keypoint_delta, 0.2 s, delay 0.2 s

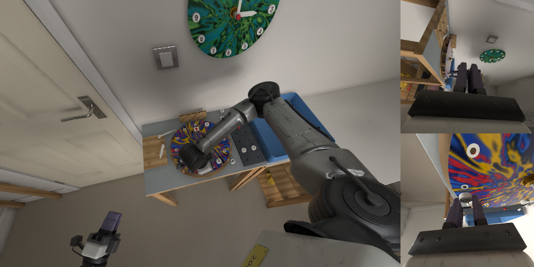R 40 629 211, 40 91 14, -32 -1 95, 22. L -296 575 8, 21 -2 98, 0 -100 -2, 8. Base. Head -43 59. Camera 693, 0 86 51, 100 0 0

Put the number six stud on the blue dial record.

R501517502492501517507502476 L500500500499495500499504500 B500500500 E500500
